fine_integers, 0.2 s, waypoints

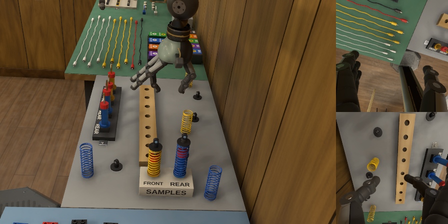R 581 -207 977, -5 1 -100, -99 12 5, 50, tips 0 -34 145, 23 102 129, 0 33 147, -23 100 131. L 445 275 1079, 0 0 -100, 0 -100 0, 126, tips 0 76 145, 23 -74 147, 0 -74 147, -23 -74 147. Base. Camera 312 -1001 1451, 27 79 -55, 96 -27 8
58067,-20742,97712,20618,-23296,-611,4961,0,-3438,14514,2303,10227,12899,0,3293,14654,-2303,10046,13113,44524,27548,107941,31410,17,-39,12610,0,7574,14486,2303,-7405,14655,0,-7405,14655,-2303,-7405,14655,0,0,0

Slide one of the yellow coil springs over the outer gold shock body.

62112,-21321,95624,20627,-23320,-496,5012,0,-3479,14518,2303,10184,12949,0,3274,14656,-2303,10297,12872,44555,27544,107921,31403,18,-39,12610,0,7574,14486,2303,-7405,14655,0,-7405,14655,-2303,-7405,14655,5,3,1
